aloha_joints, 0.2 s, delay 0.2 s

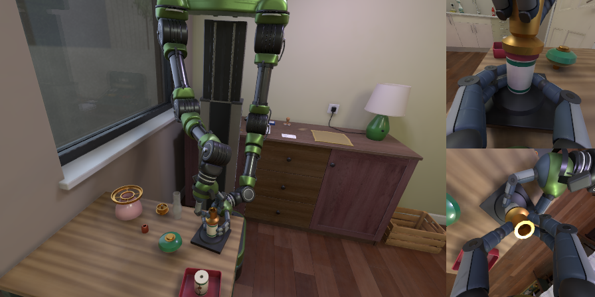R joints -33 30 58 -24 -83 -100, 553 80 885, -19 19 -96, -68 68 27, 22, tips 0 -19 143, 12 19 146, -12 21 146. L joints -6 3 40 122 -56 -50, 548 83 800, 98 -18 -13, -18 -98 -2, 33, tips 0 24 144, 12 -26 146, -12 -26 146. Torso joints 736. Base. Camera 1175 179 1420, -91 -11 -41, -14 99 6
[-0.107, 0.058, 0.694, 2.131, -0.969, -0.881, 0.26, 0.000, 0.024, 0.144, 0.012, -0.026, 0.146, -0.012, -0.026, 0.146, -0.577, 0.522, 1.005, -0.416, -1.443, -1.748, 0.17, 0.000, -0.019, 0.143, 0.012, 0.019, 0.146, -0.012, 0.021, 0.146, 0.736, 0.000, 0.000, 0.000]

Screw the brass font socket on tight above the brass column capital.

[-0.104, -0.024, 0.875, 2.060, -0.917, -0.747, 0.30, 0.000, 0.027, 0.144, 0.012, -0.029, 0.147, -0.012, -0.029, 0.146, -0.577, 0.510, 1.099, -0.408, -1.522, -1.774, 0.21, 0.000, -0.023, 0.143, 0.012, 0.022, 0.146, -0.012, 0.024, 0.147, 0.735, 0.000, 0.000, 0.000]
